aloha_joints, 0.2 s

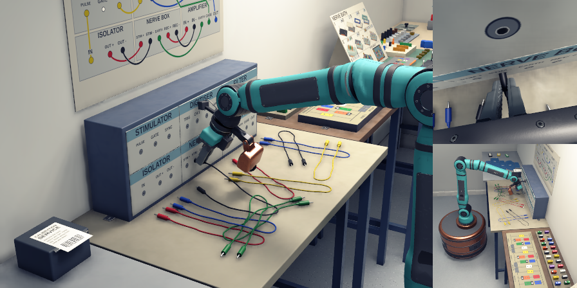R joints -4 -2 109 7 43 166, 736 70 66, 48 12 -87, 24 -97 0, 10. Camera -421 1144 760, 66 -65 -38, -70 -71 -2
[-0.074, -0.027, 1.905, 0.128, 0.749, 2.905, 0.09]

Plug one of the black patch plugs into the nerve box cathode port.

[-0.075, -0.029, 1.906, 0.127, 0.751, 2.906, 0.20]
